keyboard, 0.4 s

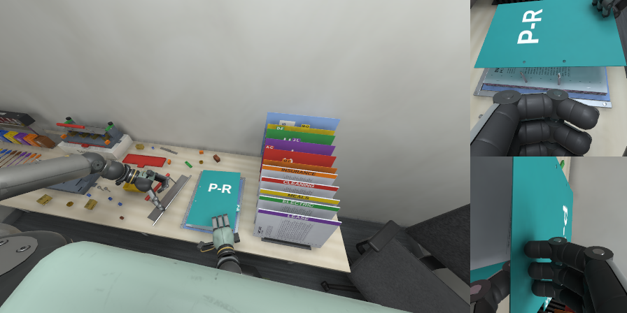R -64 686 235, -21 38 90, -11 -92 37, 0, tips 0 -23 145, 23 -12 128, 0 -12 128, -23 -12 129. L -291 645 348, 77 64 1, -10 13 -99, 55, tips 0 95 133, 23 22 98, 0 22 98, -23 22 98. Base. Head 10 50. Camera 797, 0 77 64, 100 0 0

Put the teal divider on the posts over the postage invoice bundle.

R> a18 f8 w4 e3 L> x1
